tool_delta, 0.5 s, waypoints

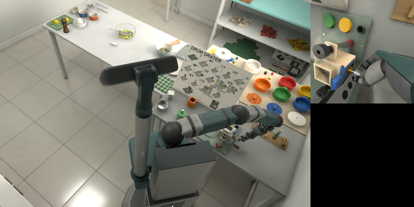R 610 1212 723, -89 25 -39, 18 96 21, 10, tips 16 28 124, 15 62 125, 7 45 63. Base. Camera 2150, 6 78 63, 100 -7 0

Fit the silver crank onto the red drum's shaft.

R505500503504500500490t502516496i503484495m500500500 B500500500
